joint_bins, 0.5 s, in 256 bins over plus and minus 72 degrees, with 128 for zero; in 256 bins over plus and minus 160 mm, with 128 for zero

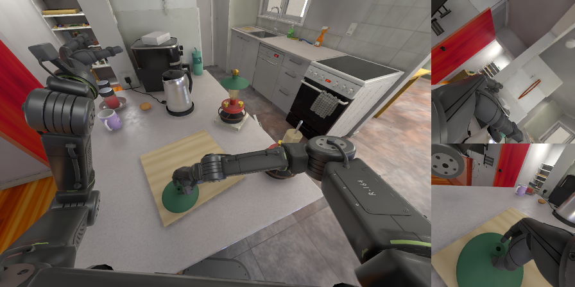R joints 76 15 -102 109 47 -40 68, 370 150 980, -26 28 -92, 65 76 5, 20, tips 12 16 104, 13 61 105, 5 37 63, -8 34 56, -18 33 50. L joints 35 34 0 140 -1 -76 119, 518 286 1395, 91 -37 17, -36 -93 -12, 81, tips 13 10 103, 18 -89 104, 3 -89 105, -11 -90 102, -24 -88 86. Torso joints 816. Base. Camera 140 -1 1485, 67 4 -74, 6 -100 0

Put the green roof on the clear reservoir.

127 128 128 127 127 128 128 40 128 131 128 128 123 128 128 128 128 128 128 128 128 128 128 128 128 128 128 128 128 128 255 128 128 128 128 128 128 128 128 128 128 128 128 128 128 128 128 128 128 128
